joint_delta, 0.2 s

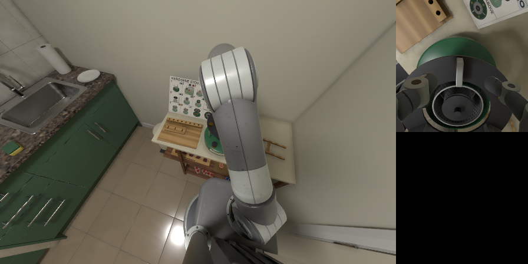R joints -48 35 -38 93 5 68 22, 614 194 1098, 4 -1 -100, 79 -61 4, 62, tips 0 -44 176, 30 117 164, 0 41 178, -30 118 163. Torso joints 853. Base. Camera 7 172 1708, 53 12 -84, 23 -97 0

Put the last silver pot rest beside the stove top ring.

R515523507382449629490508t500496500i500507494m500504500r500505494
